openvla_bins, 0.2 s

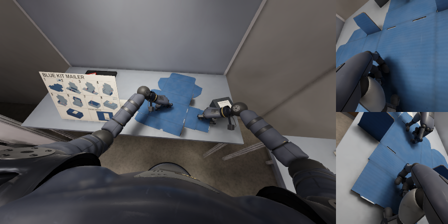R 245 62 738, -5 50 87, -94 -32 13, 32, tips 16 14 108, 16 78 107, 6 44 74, -10 40 66, -22 39 60. L -30 -19 795, 0 51 86, -96 23 -14, 31, tips 15 -16 107, 16 -79 107, 6 -43 74, -10 -40 66, -21 -39 60. Base. Camera 670, 0 -52 -86

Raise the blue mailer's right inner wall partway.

126 123 121 124 136 122 81 128 128 128 128 128 128 128 128 128 128 128 128 128 128 128 128 128 128 128 128 128 83 128 128 128 128 128 128 128 128 128 128 128 128 128 128 128 128 128 128
